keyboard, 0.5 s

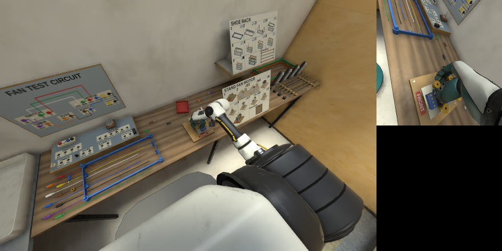R 58 656 454, 0 100 -1, -95 1 31, 22, tips 15 29 124, 24 66 126, 6 65 125, -10 40 59, -21 40 54. Base. Head -29 55. Camera 1553, 0 82 57, 100 0 0

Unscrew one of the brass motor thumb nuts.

> a1 f3 s1 e42 thumb -1 -1 0 middle 1 1 0 ring 0 1 3 little -1 0 3
